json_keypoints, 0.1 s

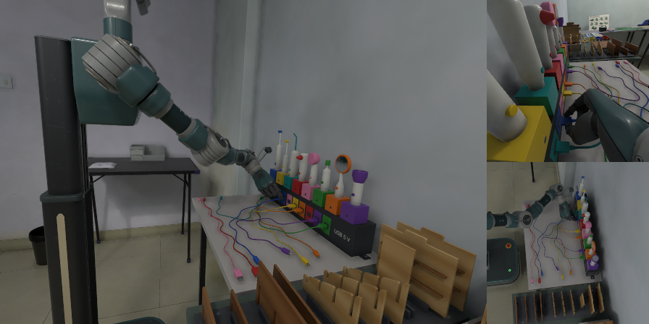R 643 10 55, 63 -16 -76, -23 -97 1, 0, tips 6 41 121, 15 63 127, 6 45 63, -10 43 56, -22 41 51. Base. Camera 154 -820 355, 35 92 -17, 94 -34 6
{"arm": {"points": [566.7, 28.5, 145.9, 645.0, 19.2, 54.8, 640.3, -0.2, 55.0], "thumb": [5.7, 40.7, 120.9], "index": [15.2, 62.9, 127.3], "middle": [6.5, 44.7, 63.0], "ring": [-9.9, 42.8, 56.3], "little": [-22.0, 41.4, 51.2]}, "base": [0.0, 0.0, 0.000]}

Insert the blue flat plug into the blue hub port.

{"arm": {"points": [564.1, 32.6, 142.0, 646.2, 23.3, 54.3, 641.3, 3.9, 54.2], "thumb": [17.6, 62.6, 111.8], "index": [21.9, 26.7, 110.7], "middle": [6.4, 44.7, 62.9], "ring": [-10.0, 43.0, 56.0], "little": [-21.4, 41.6, 52.0]}, "base": [-0.1, 0.0, 0.000]}
